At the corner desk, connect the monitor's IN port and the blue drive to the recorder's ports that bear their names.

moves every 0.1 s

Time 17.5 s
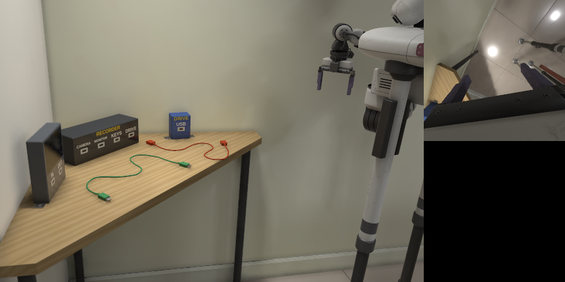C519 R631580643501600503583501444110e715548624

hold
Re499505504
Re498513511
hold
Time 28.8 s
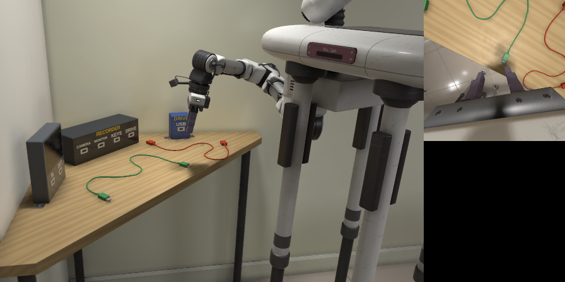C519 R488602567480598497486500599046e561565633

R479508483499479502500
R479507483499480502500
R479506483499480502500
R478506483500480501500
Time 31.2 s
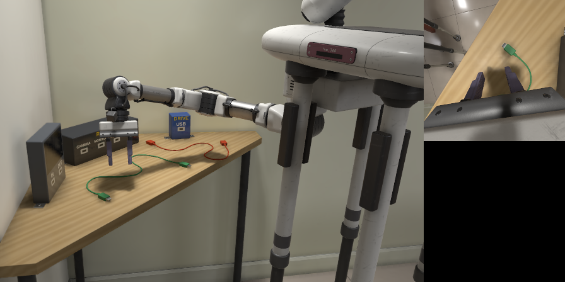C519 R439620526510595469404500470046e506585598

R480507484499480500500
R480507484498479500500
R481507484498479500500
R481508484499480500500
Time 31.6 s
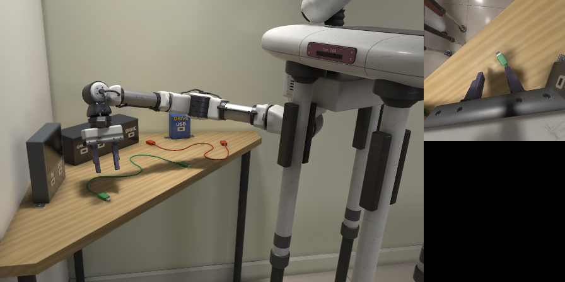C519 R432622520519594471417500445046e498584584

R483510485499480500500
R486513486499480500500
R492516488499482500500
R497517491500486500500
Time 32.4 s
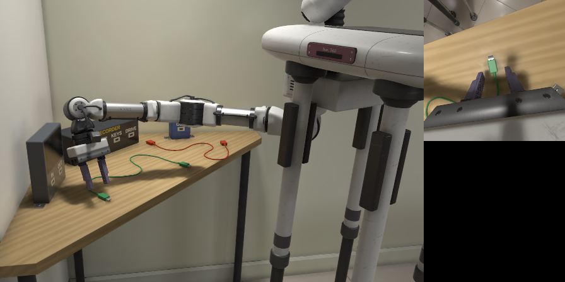C519 R427631514528594478440500420046e492586566

hold
hold
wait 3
R503504499
R506509497
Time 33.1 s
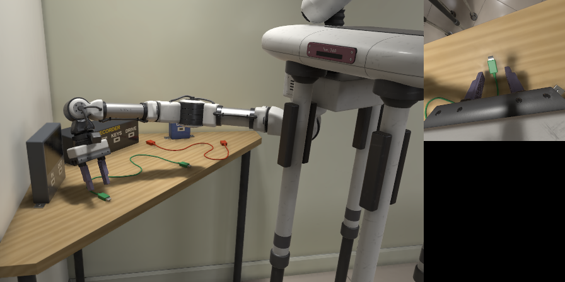C519 R428632513528594479440500420046e492586566

R509515496500500499500
R510518495
R508516496
R505511497501501500460
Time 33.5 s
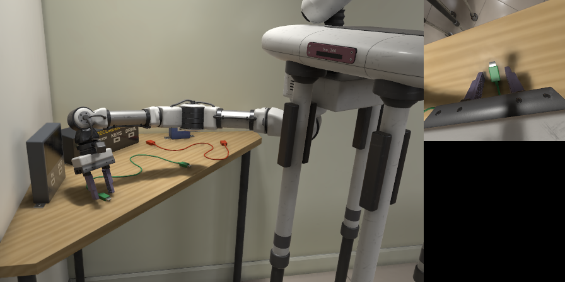C519 R431638512529593479440500420046e493590569

R502505499500501500460
R500503499500500500460
R500501500
R499501499500500500460
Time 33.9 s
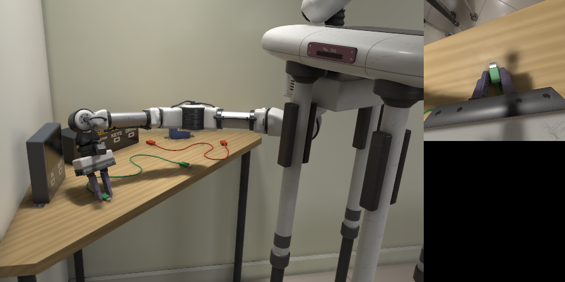C519 R432639512529593479439501421020e493591569

hold
hold
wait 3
R499495500500501500500
R499487501500504500500
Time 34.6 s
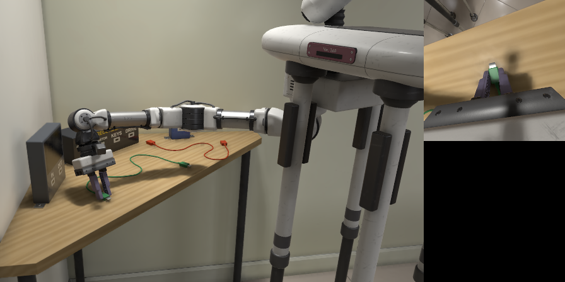C519 R431638511529593478438501421019e493591569

R498476505500509500500
R499471509500513500500
R500475514500517500500
R502483518500519500500
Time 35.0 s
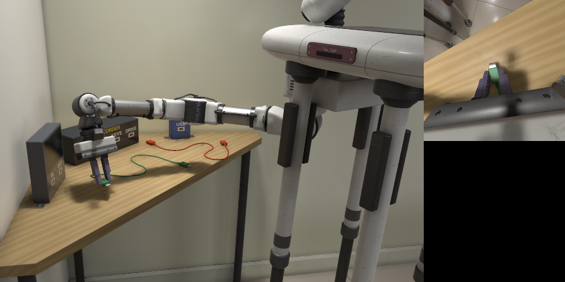C519 R431628515523594473424500435019e494587574

R503491522500520500500
R504495523500520500500e513507531
R504497523500520500500e514507530
R504498522500520500500
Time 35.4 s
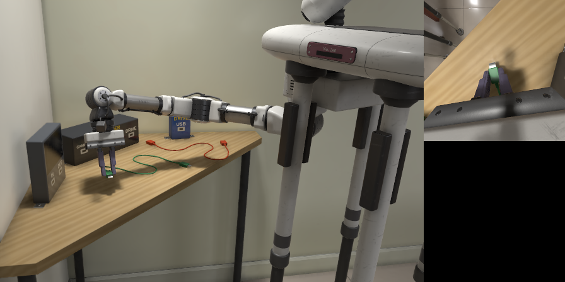C519 R432626524515594468409500458019e499588587

R504497523500520500500
R504498523500520500500
R504497523499520500500
R504498523500520500500
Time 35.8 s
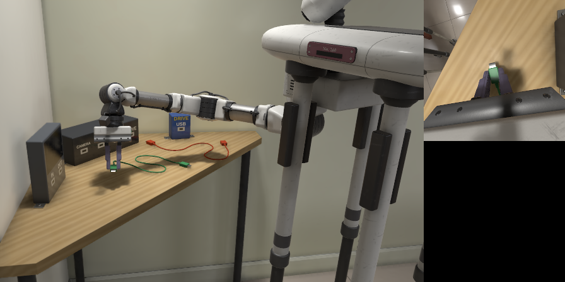C519 R434625533505593464401500485019e506589598

R504498523500520500500
R504498523500520500500
R504498523500520500500
R504498524500519500500
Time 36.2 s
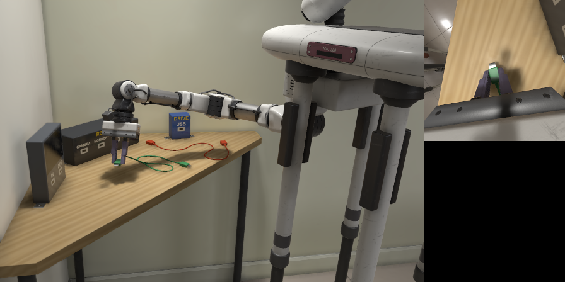C519 R436624543495593465401499513019e513590608

R503499524500519500500
R504499524500520499500
R504499524500520499500
R504499524501520500500
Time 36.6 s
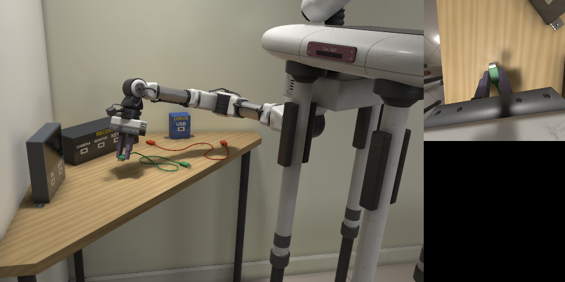C519 R437624552486593467408500539019e521589615

R504499524501520500500
R504499524500520500500
R504500525500520500500
R504500525500520500500e516502511
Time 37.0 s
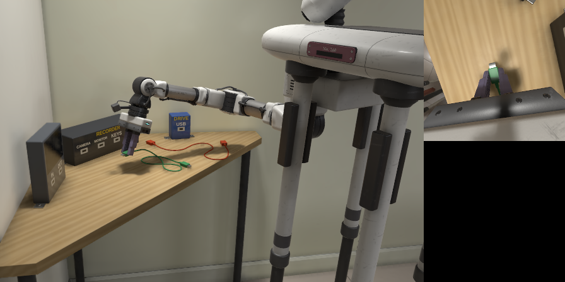C519 R438624562477594473423499563019e528588621

R505500524500520500500
R505500525500520500500
R505500525501520500500
R504500525501520500500
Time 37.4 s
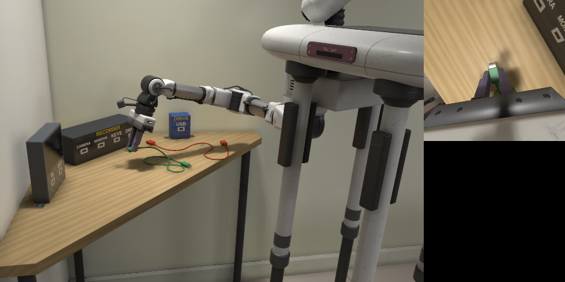C519 R440624572470594481443498582019e535588625

R504500524501520500500
R505501525500520500500
R505501525500520500500
R506501526500520500500
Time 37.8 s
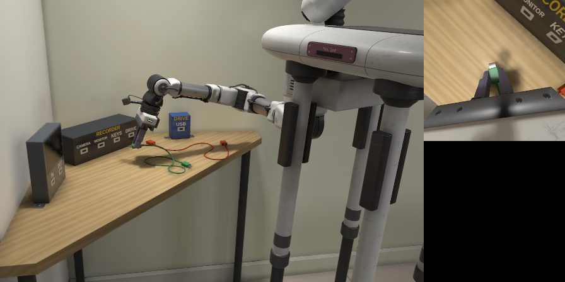C519 R442624582466593490468498595019e540587628

R505500525501520499500
R506501525500520499500
R505501525500520500500
R506502525500520500500
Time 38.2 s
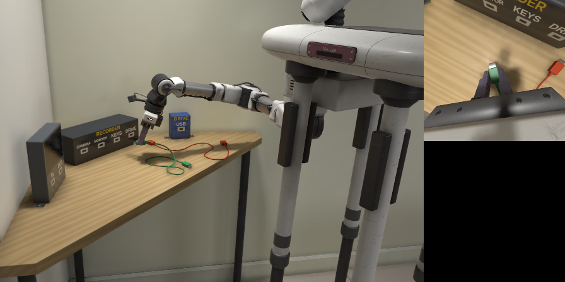C519 R444624592465594500495498600019e545585630

R506501525501520500500
R506502525501520499500
R506502525501520500500
R506502525500520500500
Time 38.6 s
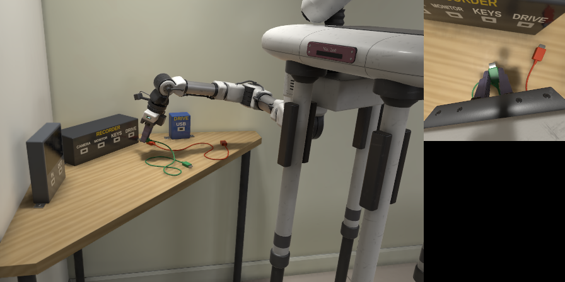C519 R446625602466593511523497597019e548584632

R506502525500520500500e505503502
R505503525500519499500e503501501
R499506525500519499500e497502499
R493509525500517500500e494502498
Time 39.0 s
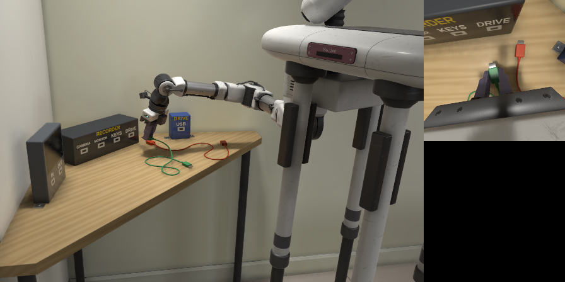C519 R447627613471594519548497588019e549584632

R488509519500512500500
R488507513
R490503507501502500500
R493501504
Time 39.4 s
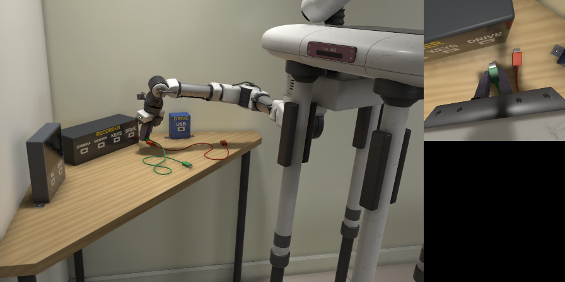C519 R443629617473594522555496583019e545585631

R496500502
hold
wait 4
R500500500499500500500
hold
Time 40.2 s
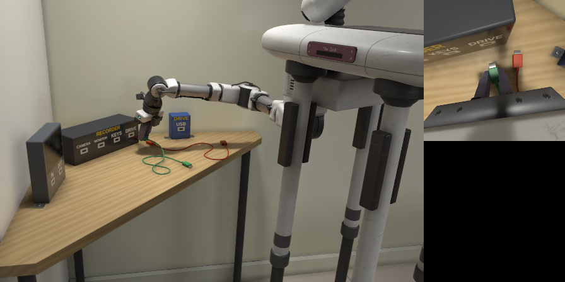C519 R442629618473594522555497583019e545585630

hold
hold
R496499503500500501500
R492498506499499501500
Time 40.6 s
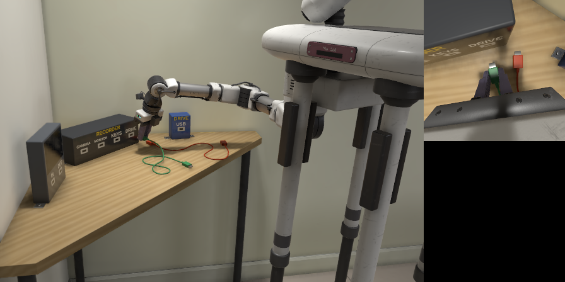C519 R441629619472594521555498583019e545585630

R489499508499499501500
R487499509499499501500
R486500509
R486499509500500501500
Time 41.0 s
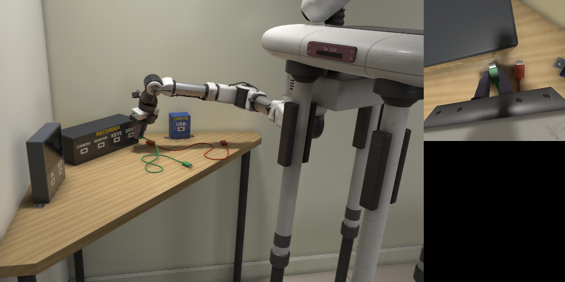C519 R436629622471594520554499584019e542585629

R489500507
R492500506
R493500505
R493500505
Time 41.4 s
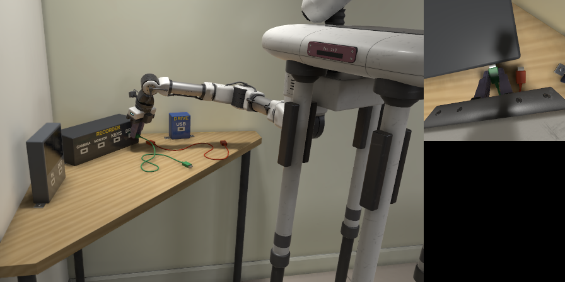C519 R433629624471594520554499584019e539585628

R491500506
R489500507
R487500509
R485500510
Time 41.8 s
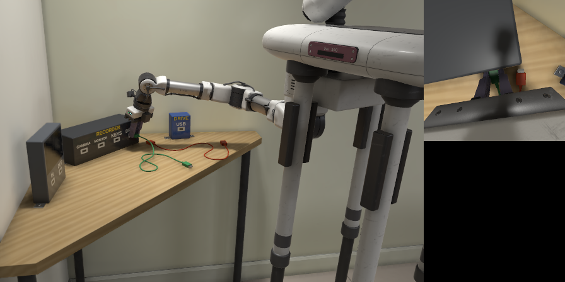C519 R432629625474595518554499584019e537584626

R487500509
hold
R491501507
R494501505
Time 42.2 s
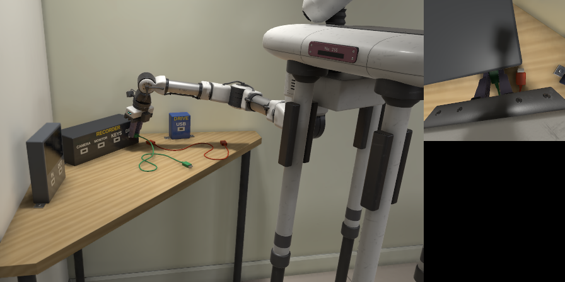C519 R432629625474595519554498584019e536584626

R497500502
R500500501
R500500500
hold
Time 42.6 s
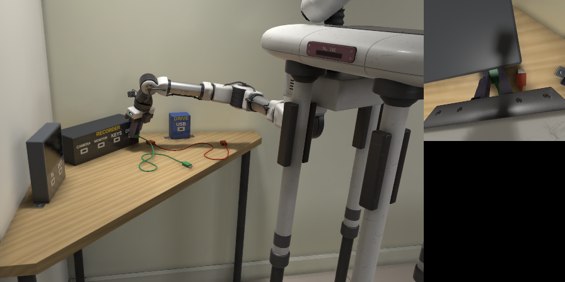C519 R432629625471594520554499584019e538584627

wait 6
R501499500
hold
hold
R498499502
R496499503
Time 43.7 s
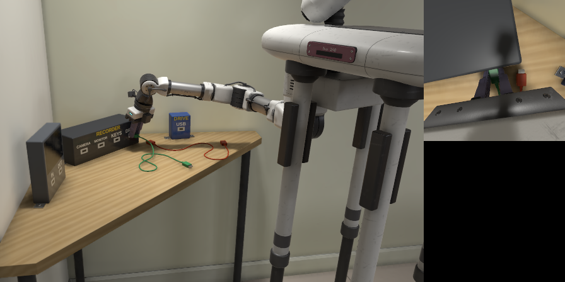C519 R432629625471594520554499584019e538585627

R493499505
R490500508
R487500509
R486500511
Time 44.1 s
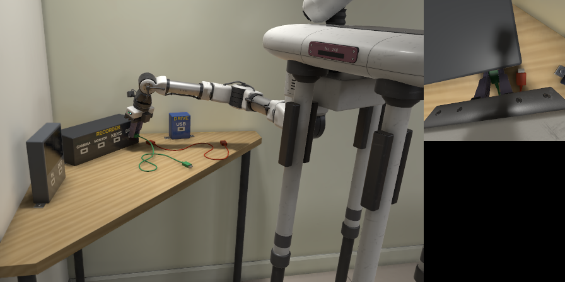C519 R432629625473595519555499584019e536584626

R485500511
R486500511
R489500509
R493500506
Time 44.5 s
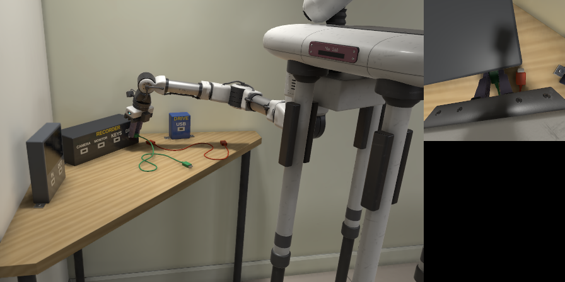C519 R432628625474595518555498584019e536584626

R496500504
R499500501
R499500501
hold
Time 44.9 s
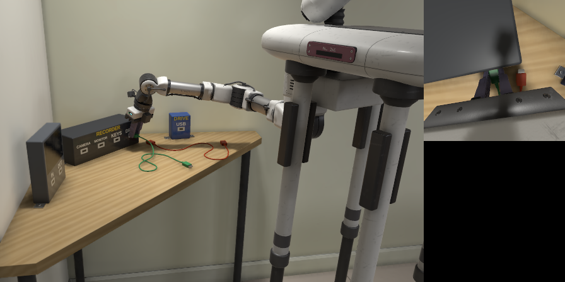C519 R432629625471594520554499584019e538584627

hold
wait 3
R499499502500500500516
hold
hold
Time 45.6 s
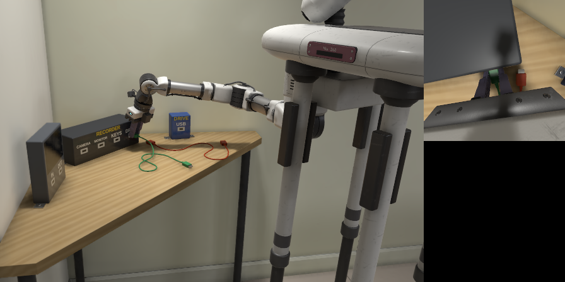C519 R432629625471594519554499584019e538584627

hold
R499500500
hold
hold
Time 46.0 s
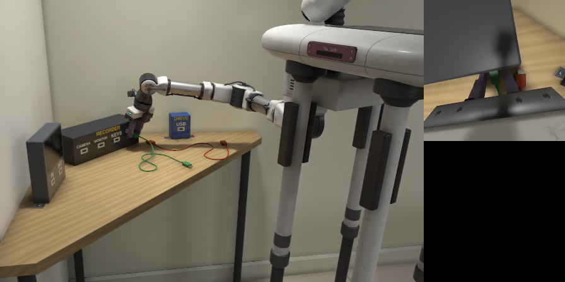C519 R432628625471594520554499584035e538584627

hold
R503496498500500500511
R507490496500501501500
R514483495502502503500
R518480497504504506500
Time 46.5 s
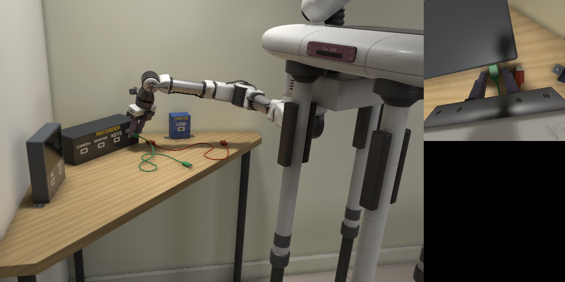C519 R434625624469593521555499583035e540583628

R518486502507505510500
R515495509509506513500
R512503512510507514500
R511504514511507514500
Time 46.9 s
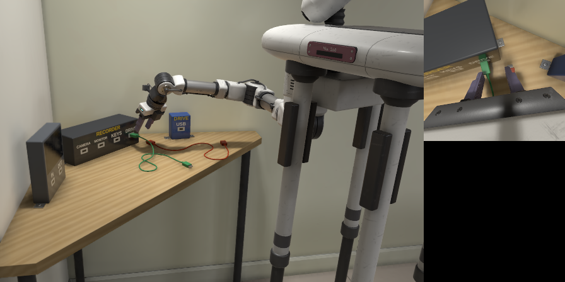C519 R441622626457584534562500579046e552583633

R510504514512507514500
R511505514512507513500
R510509513512506513500
R510512512511506512500
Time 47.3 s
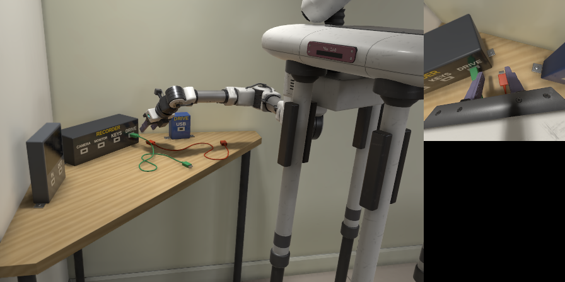C519 R445624632446568550568500573046e560587635

R507515509507504508500
R504514504504502504500
R501511502
R500507500
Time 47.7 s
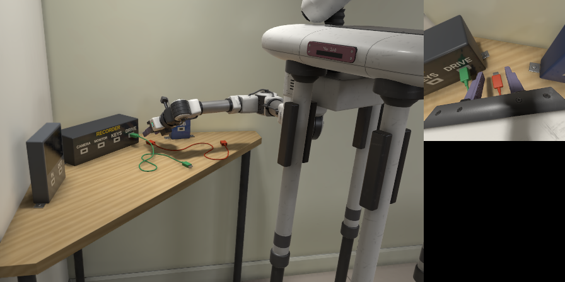C519 R447629634443559557571500571046e563592636

R500504501
hold
R500501500
hold
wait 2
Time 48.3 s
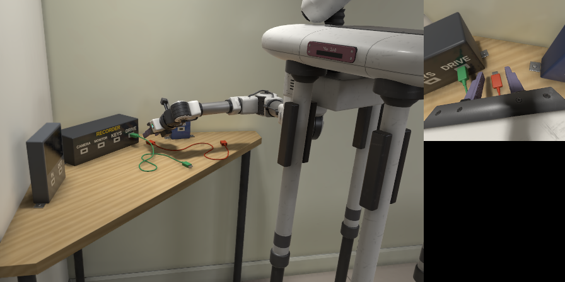C519 R447630634443560557571500571046e563593636

hold
R500504500
R500508499501498500500
R500514499501497500500
R500516499501497500500
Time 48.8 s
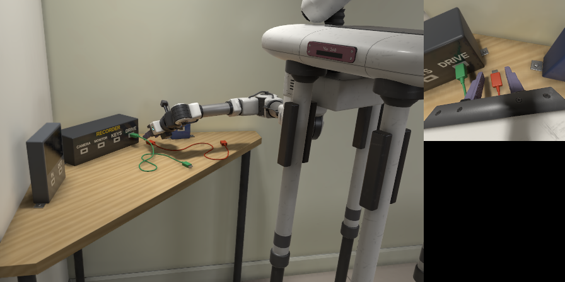C519 R447633634442559556569500572046e564594636

R500515500
R500510500501499500460
R500505500501500500460
R500502500500500500460
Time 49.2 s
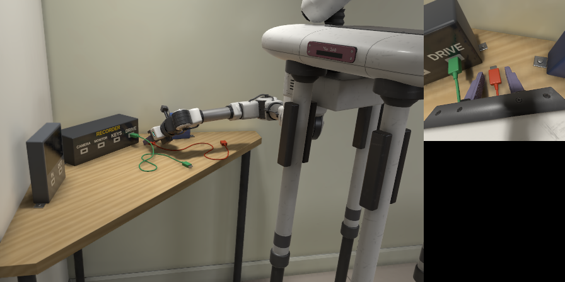C519 R447638633441558556568499573046e565597635

hold
R500500501500500500461
hold
hold
hold
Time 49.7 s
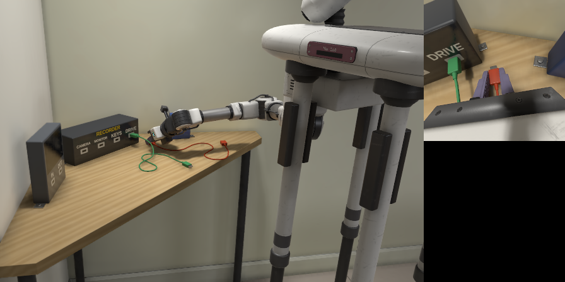C519 R447638634441559556568499573022e565597635

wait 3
R500494500
R500486499
R498474494500499500500
R494466487
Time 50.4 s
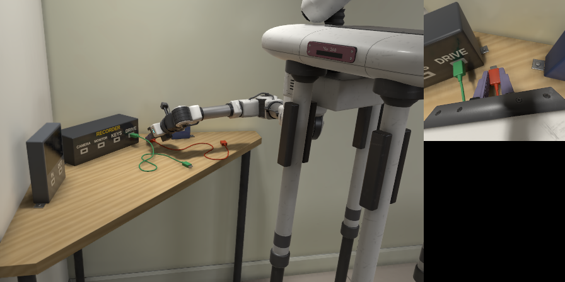C519 R447633633441559555568499573022e564595636

R485469472500497500500
R478479459500496500500e468485494
R474488451500495500500e461492490
R473493449500495500500e460494488
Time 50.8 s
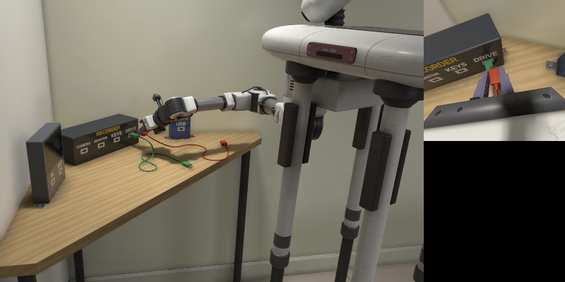C519 R439623619438559553564499577022e553589633

R473497448499495500500
R472500448499495500500
R472502448499494500500
R473506451500494500500
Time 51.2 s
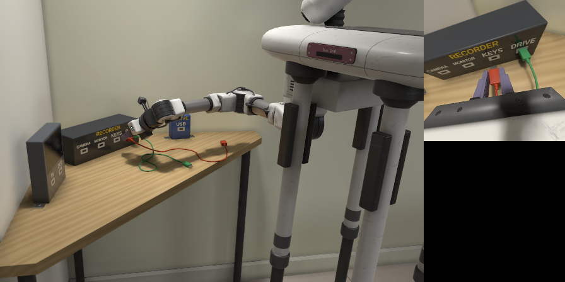C519 R428623598435559548559499581022e537589626

R472510462500495500500
R472514477500497500500
R476512493
R483508503
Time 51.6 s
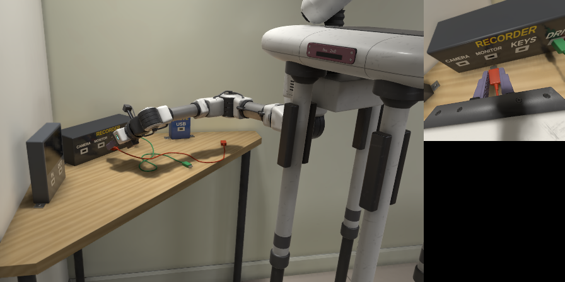C519 R418627587433559545555499584022e526592619

R490503506
R494501505
hold
R498499501
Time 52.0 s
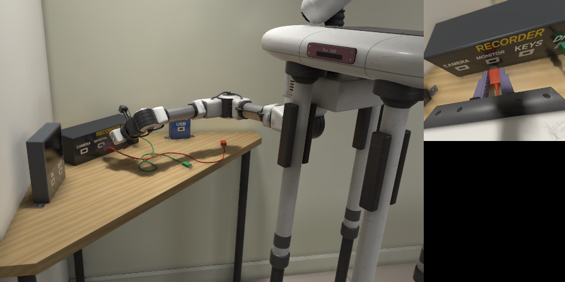C519 R415628589433559544555499584022e525592619

hold
hold
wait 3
R497500503500499501500
R493499506501499501500
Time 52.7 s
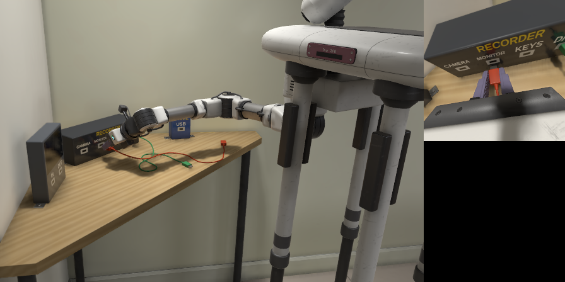C519 R414628589432559544554500584022e525592619

R492499507
R493499505
R493500504
R493500505
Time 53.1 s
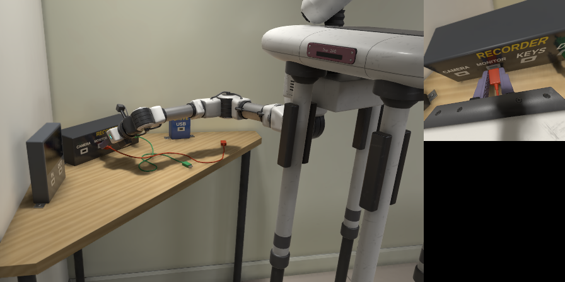C519 R411628591432558544554499584022e524592618

R491500506
R489500508
R487500509
R486500510
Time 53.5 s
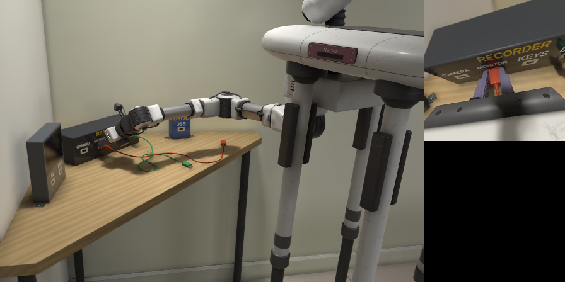C519 R410628592433559544554499584022e524592617

hold
hold
R490500507
R494500505
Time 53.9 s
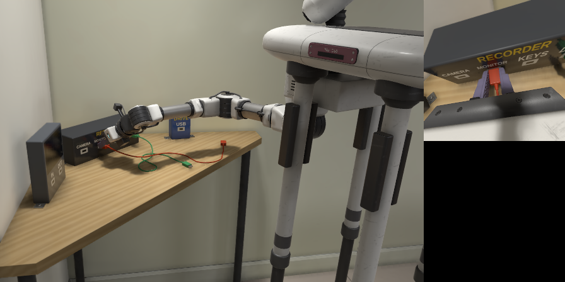C519 R410628592433560544554498584022e523592617

R497500503
R500500501e504498503
R501500500
hold
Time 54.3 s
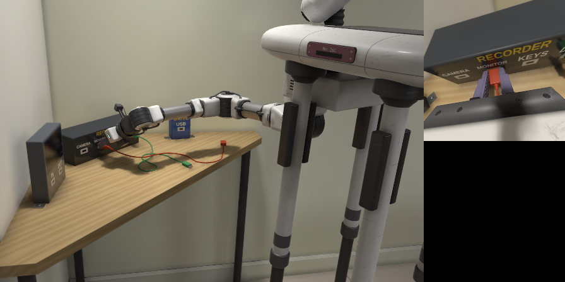C519 R410628592432558544554499584022e524591618

hold
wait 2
R501500500500500500516
hold
hold
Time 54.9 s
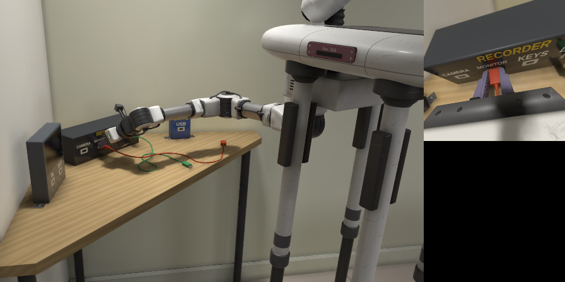C519 R410628592432558544554499584025e524591618

hold
hold
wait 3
R503495498500501500508
R509489496500502500500
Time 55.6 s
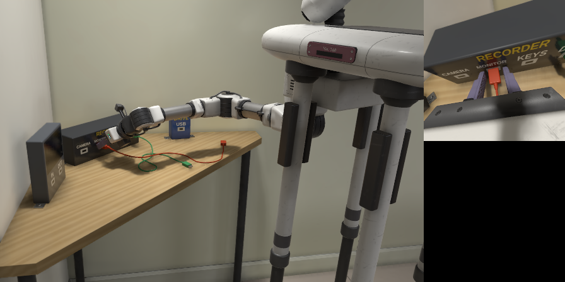C519 R410627592432558545554499584038e524591618

R521481496500505499500
R534478499500508499500
R546484508499511499500
R554494518499514499500
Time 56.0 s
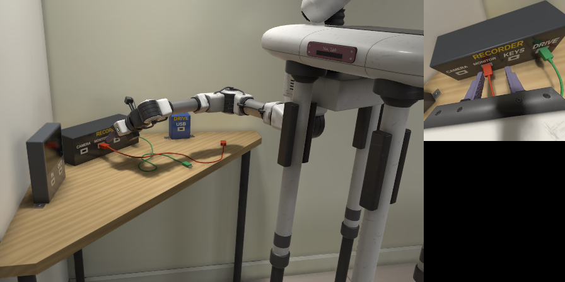C519 R422620592437559551562499579046e528587621

R557501524499515499500e529497518
R558502524499516499500
R559503524499516498500
R559504524499516498500
